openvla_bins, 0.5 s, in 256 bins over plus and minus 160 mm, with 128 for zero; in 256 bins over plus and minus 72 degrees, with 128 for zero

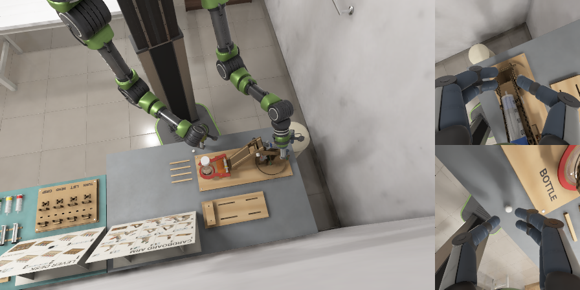R -76 -18 1336, 1 37 93, -34 88 -34, 26, tips 0 -22 146, 12 21 147, -12 21 146. L 325 9 1130, 45 33 83, -28 93 -22, 28, tips 0 23 130, 12 -22 131, -12 -22 131. Base. Camera 2096, -1 -37 -93

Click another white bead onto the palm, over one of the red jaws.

128 128 128 128 128 128 53 128 128 128 128 128 128 128 128 128 137 121 143 125 114 119 57 128 128 128 128 128 128 128 128 128 128 128 128
